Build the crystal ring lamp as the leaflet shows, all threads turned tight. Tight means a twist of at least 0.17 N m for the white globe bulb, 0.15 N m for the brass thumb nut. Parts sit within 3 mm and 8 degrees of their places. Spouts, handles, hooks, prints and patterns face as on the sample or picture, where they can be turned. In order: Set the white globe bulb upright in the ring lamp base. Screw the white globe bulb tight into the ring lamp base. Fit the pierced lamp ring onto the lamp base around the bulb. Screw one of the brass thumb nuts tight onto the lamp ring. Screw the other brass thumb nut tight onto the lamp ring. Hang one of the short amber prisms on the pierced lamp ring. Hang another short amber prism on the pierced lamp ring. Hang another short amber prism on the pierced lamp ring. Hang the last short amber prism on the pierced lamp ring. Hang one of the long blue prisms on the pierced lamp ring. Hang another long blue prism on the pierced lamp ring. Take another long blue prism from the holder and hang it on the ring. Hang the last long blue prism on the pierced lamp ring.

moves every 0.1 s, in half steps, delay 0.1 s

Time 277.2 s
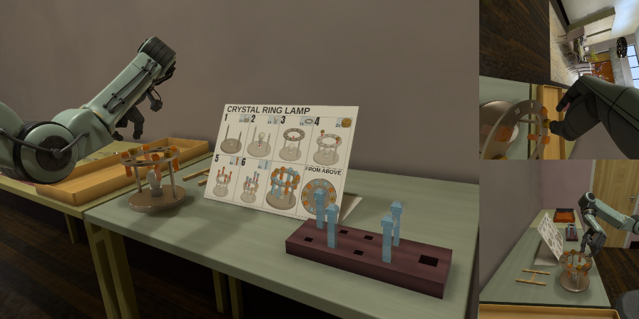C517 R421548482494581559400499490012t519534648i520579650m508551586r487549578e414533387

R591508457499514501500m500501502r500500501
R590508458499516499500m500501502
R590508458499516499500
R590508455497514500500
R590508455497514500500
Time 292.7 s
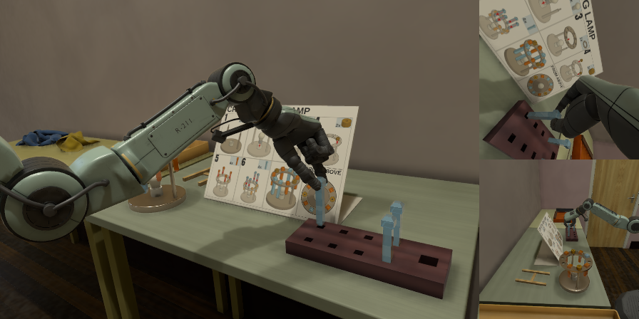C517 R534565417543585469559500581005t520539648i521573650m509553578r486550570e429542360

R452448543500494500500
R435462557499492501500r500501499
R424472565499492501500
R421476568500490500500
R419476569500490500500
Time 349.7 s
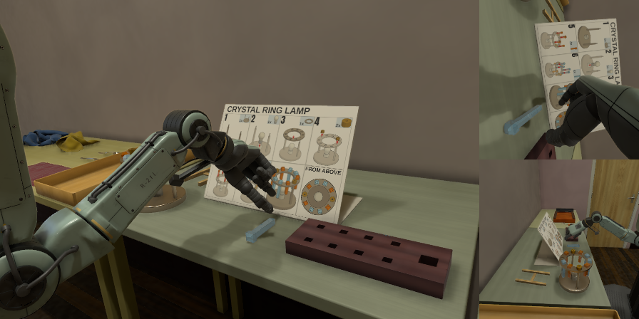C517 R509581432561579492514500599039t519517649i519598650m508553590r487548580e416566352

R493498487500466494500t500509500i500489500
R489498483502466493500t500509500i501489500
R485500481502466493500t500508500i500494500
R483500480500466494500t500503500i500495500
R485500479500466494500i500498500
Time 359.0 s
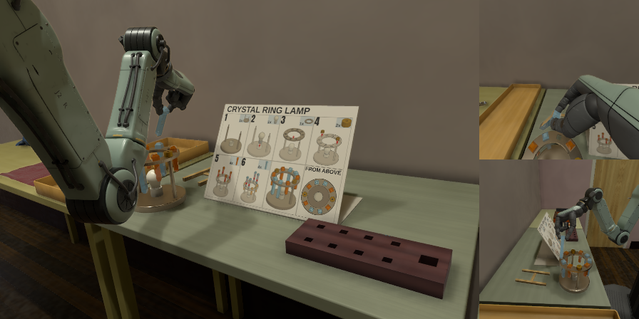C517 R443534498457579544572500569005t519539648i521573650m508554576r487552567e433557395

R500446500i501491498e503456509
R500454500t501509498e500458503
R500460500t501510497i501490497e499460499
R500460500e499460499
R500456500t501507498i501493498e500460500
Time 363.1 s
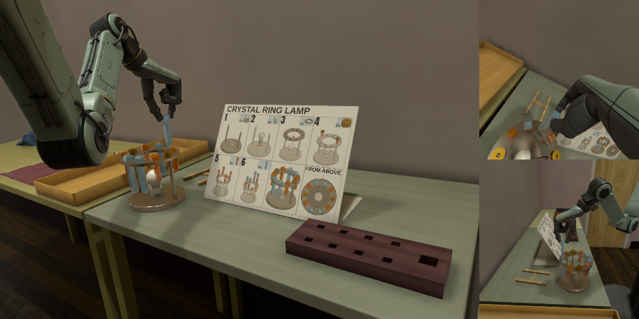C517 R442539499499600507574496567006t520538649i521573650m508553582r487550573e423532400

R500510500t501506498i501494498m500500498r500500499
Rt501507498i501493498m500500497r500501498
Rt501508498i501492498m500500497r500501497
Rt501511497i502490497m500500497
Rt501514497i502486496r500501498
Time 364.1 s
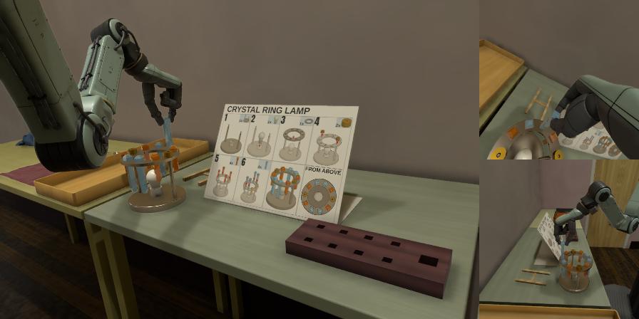C517 R442542499499600508574496567005t520539649i521572650m509554577r487552568e423533398

R500548500t501506499m500499501r500499501
R499550499i501493498
R499548499t500505499i500495499m500499502r500499502
R500538500t500504499m500500503r500499502
R501528499t500503499i500497499
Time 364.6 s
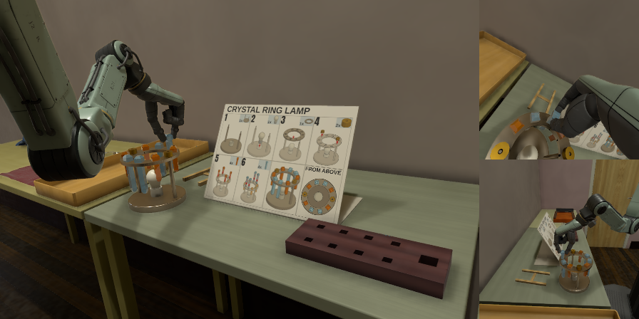C517 R442556499499600507574496567006t520538649i521573650m509553578r487551569e423535393

R501520499t500501500i500499500m500500499r500500499
R500516500t501500500i500500499
R500508500t500499500
Ri500501500
Rt500499500
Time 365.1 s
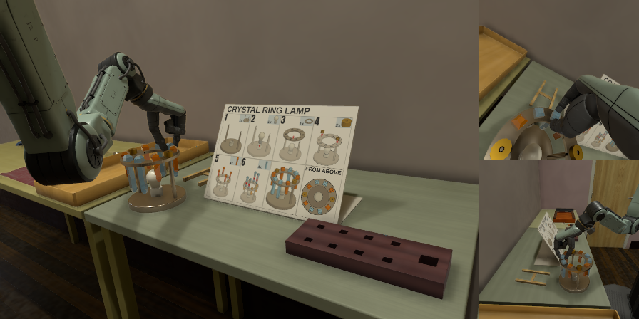C517 R443561499499600507574496567007t520537649i521574650m509553578r487550569e423536391

Rt500497500i500503500
Rt500495500i499505500m500500502r500499503
Rt500496500m499501505r500499506
Rt500499500m499500505r500499507
R499490499r500499507
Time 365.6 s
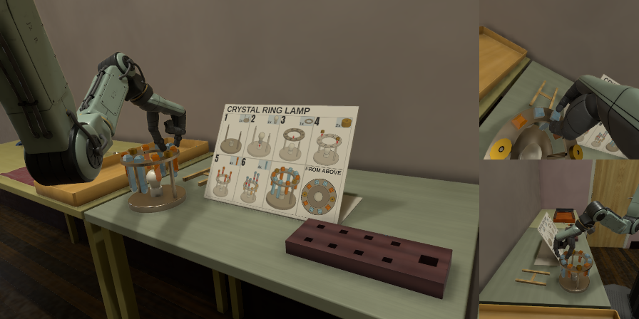C517 R443561499499600508574496567015t519532649i520579651m509553580r487549572e423536390

R500476500i500499500m500498505
R504454496t500499500i500501500m500499505r500500503
R510434487t500495499i499504499m500499504
R525432474t500491499i499508499m500500503r500500501
R542450454t500490500i499509500m500501502
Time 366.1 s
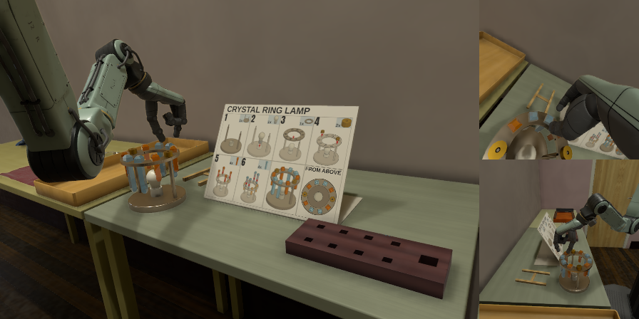C517 R444551498499600508574495567016t519531649i520581650m508552587r487549579e424535393

R553466437i500507500m500501502
R559474432
R559478432
R556480437
R545484448
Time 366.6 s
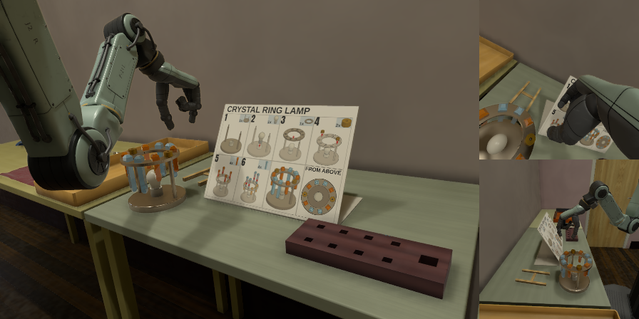C517 R456542483499600508574496567031t519522649i520590650m508552590r487548580e428537385

R532490464
R519496479
R507498493
hold
hold
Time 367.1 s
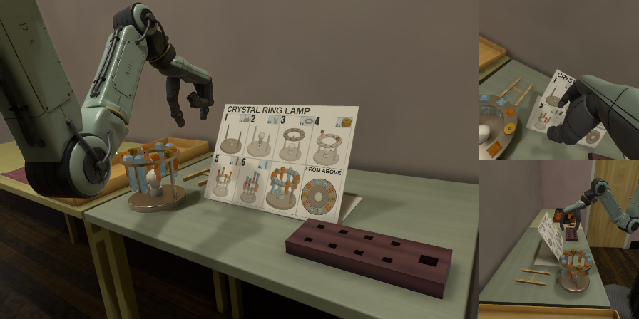C517 R466538472499600508574496567031t519522649i520591650m508552590r487548580e429538381

hold
hold
hold
hold
hold
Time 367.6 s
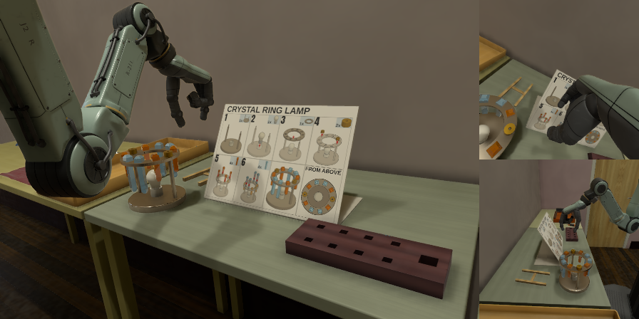C517 R466538473499600508574496567031t519522649i520591650m508552590r487548580e429538381

hold
hold
hold
hold
hold
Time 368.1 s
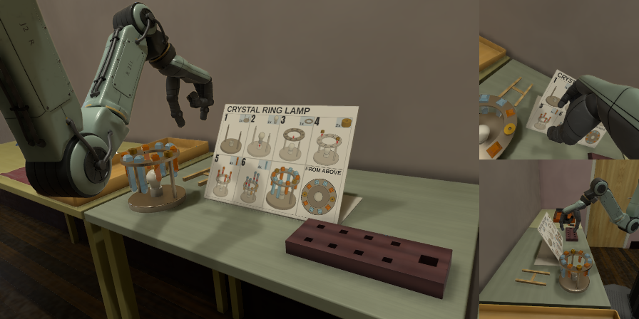C517 R466538473499600508574496567031t519522649i520591650m508552590r487548580e429538381

done
